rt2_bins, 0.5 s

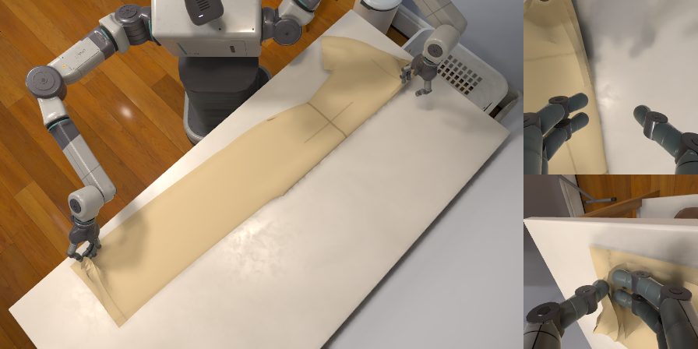R 880 -408 39, 62 -25 -74, -48 62 -61, 3, tips 0 -10 143, 12 9 144, -12 10 145. L 296 706 142, 1 0 -100, 85 53 1, 47, tips 0 33 146, 12 -31 146, -12 -31 147. Camera 1018 182 1351, -31 0 -95, 0 100 0

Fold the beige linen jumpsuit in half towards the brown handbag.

0 128 128 126 128 128 128 254 128 128 128 128 128 128 128 128 128 128 128 127 128 128 128 159 128 128 128 128 128 128 128 128 128
